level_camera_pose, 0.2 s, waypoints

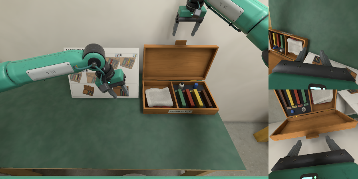R 254 294 644, 0 98 17, -100 -1 1, 87. L -59 440 357, 35 94 -1, -94 35 0, 49. Base. Head 0 48. Camera 1435, 0 75 66, 100 0 0
R564574411500598517400499501087 L485610339535594499406535500049 B500500500 E500500

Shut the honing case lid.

R564577412499599517400499500087
